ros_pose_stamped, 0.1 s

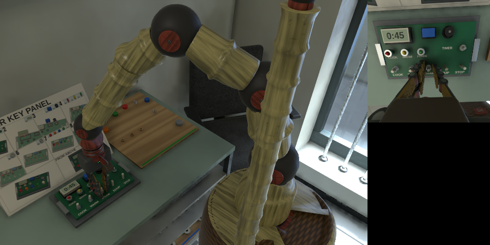R 490 259 46, 0 0 -100, 0 -100 0, 21. Base. Camera -213 612 946, 53 -57 -63, -72 -70 2
pose: {position: {x: 0.4904, y: 0.2591, z: 0.0463}, orientation: {x: 1.000, y: 0.000, z: -0.001, w: 0.002}}
gripper: {position: 0.0205}
base: {forward: 0.0000, left: 0.0000, turn_left: 0.000}

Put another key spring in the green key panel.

pose: {position: {x: 0.4906, y: 0.2590, z: 0.0529}, orientation: {x: 1.000, y: 0.000, z: 0.000, w: 0.001}}
base: {forward: 0.0001, left: -0.0001, turn_left: 0.000}
